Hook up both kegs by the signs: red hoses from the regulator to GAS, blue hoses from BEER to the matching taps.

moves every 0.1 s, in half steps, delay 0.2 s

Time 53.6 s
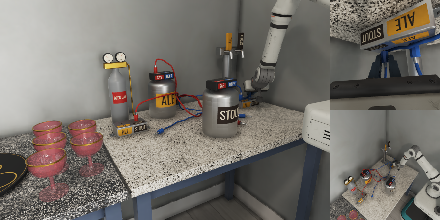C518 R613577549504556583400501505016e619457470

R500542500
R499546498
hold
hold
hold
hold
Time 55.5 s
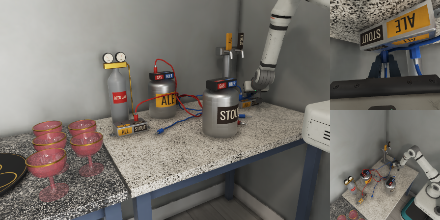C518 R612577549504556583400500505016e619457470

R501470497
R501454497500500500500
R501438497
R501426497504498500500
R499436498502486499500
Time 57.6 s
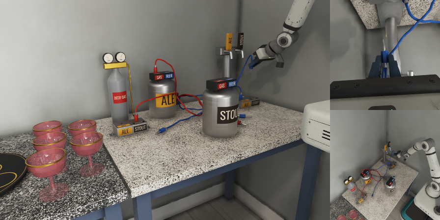C518 R612540550463558572411500454016e639431454

R500580500
R500586500
R500584500
R500570500
R501554497
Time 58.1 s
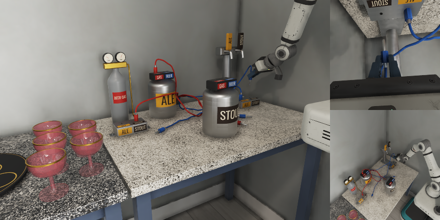C518 R612558550463558573411500454016e637443465

R500528500
R500510500
hold
hold
R503506497
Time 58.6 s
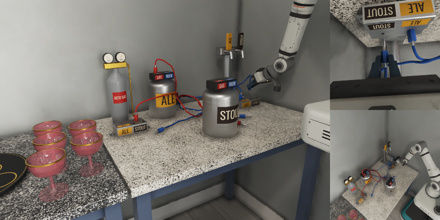C518 R612567550463558573411500454016e637448469

R503512497
R503510497
hold
hold
hold
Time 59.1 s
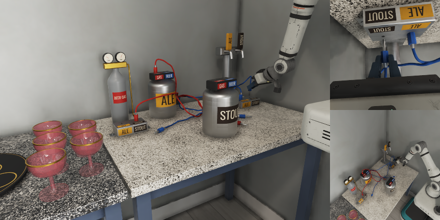C518 R612569549463558573411500454016e637449470

R500500500501498502500
R500502500502498504500
R500508500
R500512500
R500514500
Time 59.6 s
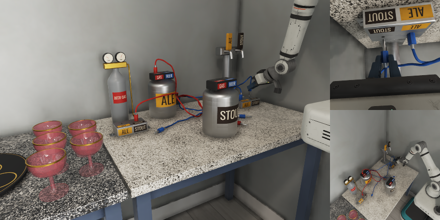C518 R612570549461557573411499454016e638450470

R502512499
R502512499
hold
hold
hold
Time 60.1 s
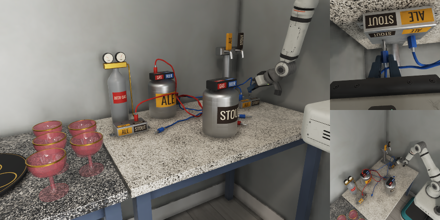C518 R612572549461557573411499454016e638452471

hold
R500510500
R500524500500500500500
R502534499495502498500
R502538499492502497500
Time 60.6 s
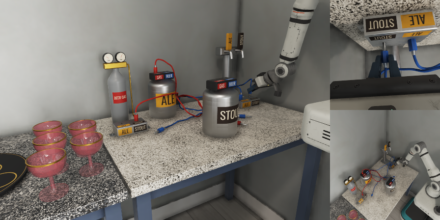C518 R612574549461557573411499453016e638454472

R502542499
R502550499497500497500
R502544499
hold
hold
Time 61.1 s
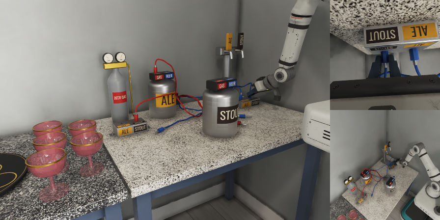C518 R612578549461556573411499454016e637457474

R502514499495502498500
R503500501497502499500
R503496501
R502496499498500501500
hold
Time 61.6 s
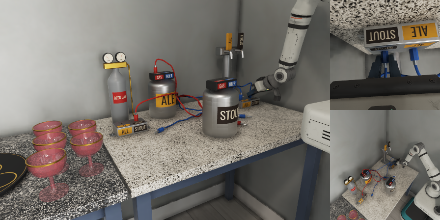C518 R612578549462557573411499454016e637457474

hold
R502496499500500500517
hold
hold
hold
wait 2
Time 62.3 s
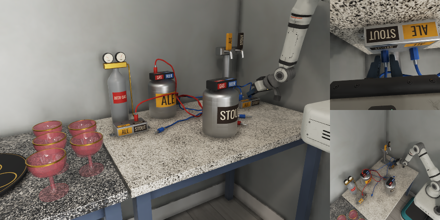C518 R612577549461557573411499454024e637457474

R500500500
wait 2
R509488485500500500503
R517474466
R527456448497500499500
R527450438496500495500
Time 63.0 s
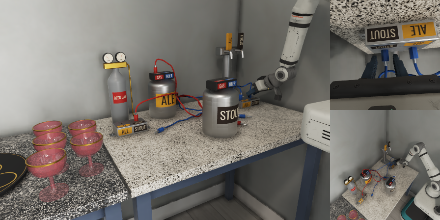C518 R614575546461557573411499454036e639454472

R513448437488500488500
R496452438478500479500
R479462444473498475500
R469476446471498474500
R464488450471498474500
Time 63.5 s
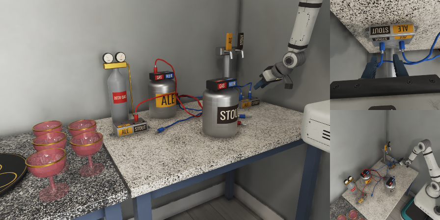C518 R616563531469570565412504453036e637436459

R463492451471498474500
R461494452471496474500
R459496453469496475500
R460498455468496477500
R460500455469494479500
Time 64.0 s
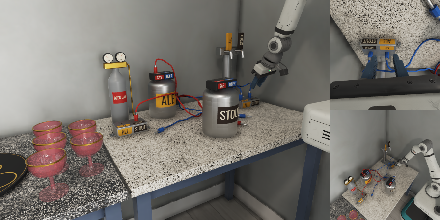C518 R606561519486589544415511449036e627428449

R459500453469494479500
R459500453467494480500
R460500455465494481500
R461502456466494483500
R461502458466492483500
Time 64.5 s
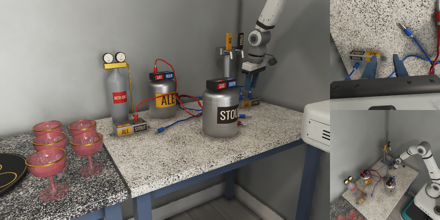C518 R596561508501599517419511442036e618429446

R462504456466492483500
R463506457464494483500
R463510457464494483500
R464516459465494485500
R466522458465492485500
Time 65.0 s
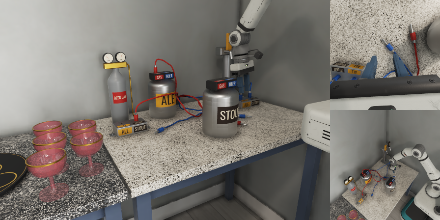C518 R587562497516598487424504435036e609436450

R468530459465492485500
R469536461465492485500
R472546462465494485500
R475550463466494487500
R481550467468494488500
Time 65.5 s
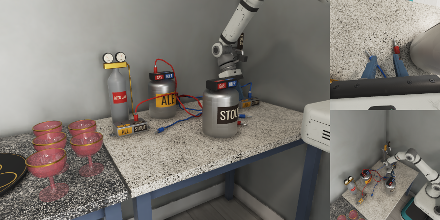C518 R579569488529588463428495431036e599448455

R485544472471494489500
R491536480476496491500
R496526486481498493500
R499514492489498496500
hold
